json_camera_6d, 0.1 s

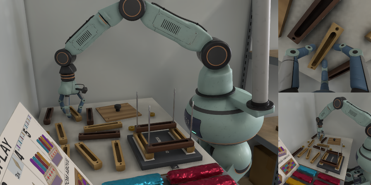R -308 87 1106, 1 95 30, -85 17 -49, 55, tips 0 -35 147, 31 18 147, -31 18 147. Base. Camera 444, 0 -95 -31
{"arm": {"position": [-0.308, 0.087, 1.106], "rotation": [0.520, 0.254, -0.815, -0.854, 0.166, -0.493], "gripper": 0.055, "thumb": [0.000, -0.035, 0.147], "index": [0.031, 0.018, 0.147], "middle": [-0.031, 0.018, 0.147]}, "base": [0.000, 0.000, 0.000]}

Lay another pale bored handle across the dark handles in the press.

{"arm": {"position": [-0.308, 0.087, 1.106], "rotation": [0.520, 0.254, -0.815, -0.854, 0.166, -0.493], "gripper": 0.032, "thumb": [0.000, -0.022, 0.147], "index": [0.021, 0.013, 0.147], "middle": [-0.021, 0.012, 0.147]}, "base": [0.000, 0.000, 0.000]}
